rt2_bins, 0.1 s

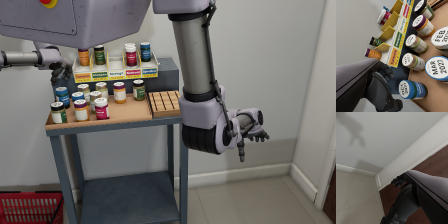R 513 -245 741, 18 -21 -96, 98 -6 20, 96, tips 15 -12 123, 26 105 124, 5 106 125, -16 106 122, -40 102 103. L 367 544 913, -5 41 -91, -99 -15 -1, 56, tips 15 -11 124, 24 -82 126, 5 -82 125, -11 -40 66, -27 -38 59. Base. Camera -425 -476 1365, 76 46 -45, 51 -86 -2

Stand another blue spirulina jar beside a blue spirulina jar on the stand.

0 128 128 128 128 128 128 0 128 128 128 128 128 128 128 128 128 128 128 128 128 128 128 128 128 126 128 128 129 105 128 128 128 128 128 128 128 128 128 128 128 128 128 128 128 128 128 128
